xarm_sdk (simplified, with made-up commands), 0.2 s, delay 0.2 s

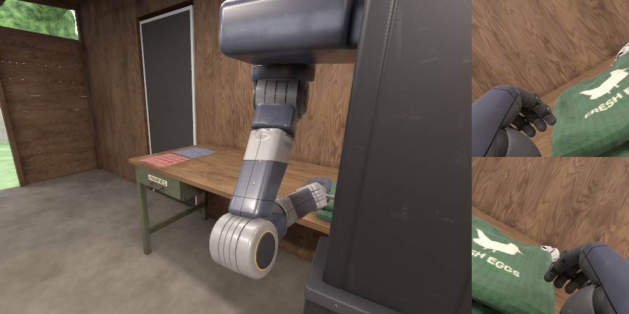R 419 -89 889, 60 19 -78, 80 -4 60, 50, tips 15 15 124, 21 79 126, 4 80 125, -12 79 122, -27 82 110. L 415 124 891, 62 -5 -79, -79 -8 -61, 50, tips 15 -14 124, 21 -79 125, 4 -79 125, -13 -79 122, -28 -82 110. Base. Camera -391 52 1243, 84 47 -26, 49 -87 2
right.set_servo_cartesian([418.9, -88.7, 889.3, 142.2, -10.2, 95.1])
right.set_gripper_position(440)
right.move_thumb(14.7, 14.6, 124.4)
right.move_index(21.3, 78.9, 125.5)
right.move_middle(4.2, 79.6, 125.2)
right.move_ring(-12.5, 79.5, 121.7)
right.move_little(-27.4, 81.9, 109.7)
left.set_servo_cartesian([415.0, 124.4, 891.0, -142.1, -5.0, -88.3])
left.set_gripper_position(439)
left.move_thumb(14.9, -14.2, 124.3)
left.move_index(20.9, -78.7, 125.1)
left.move_middle(3.9, -78.9, 125.1)
left.move_ring(-13.0, -79.1, 121.9)
left.move_little(-28.0, -81.9, 109.6)
base.move(0.0, 0.0, 0.0)

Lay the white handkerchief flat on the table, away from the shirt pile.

right.set_servo_cartesian([419.6, -88.4, 910.1, 148.1, -10.0, 94.9])
right.set_gripper_position(439)
right.move_thumb(14.8, 14.4, 124.4)
right.move_index(21.2, 78.6, 125.6)
right.move_middle(4.2, 79.7, 125.2)
right.move_ring(-12.4, 79.1, 121.7)
right.move_little(-27.3, 81.2, 109.6)
left.set_servo_cartesian([415.9, 124.1, 910.7, -147.9, -5.2, -88.9])
left.set_gripper_position(440)
left.move_thumb(15.0, -14.0, 124.3)
left.move_index(20.9, -78.9, 125.1)
left.move_middle(4.0, -79.0, 125.1)
left.move_ring(-13.0, -79.3, 121.9)
left.move_little(-27.8, -81.3, 109.5)
base.move(0.0, 0.2, 0.0)
